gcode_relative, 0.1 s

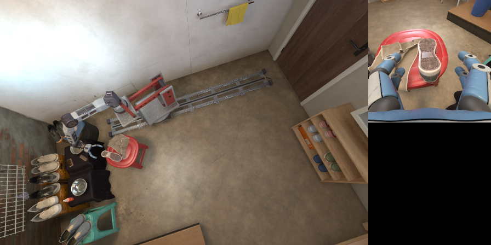R 806 264 576, -47 70 -54, 82 57 2, 116, tips 18 -66 146, 18 66 147, -18 66 147, -18 -66 147. Base. Camera 35 1107 2340, -11 -30 -95, -82 57 -8

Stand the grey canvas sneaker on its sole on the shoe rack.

G91 G1 X-0.1 Y1.2 Z-1.8 A-0.5 B-0.6 C1.2 S115.3
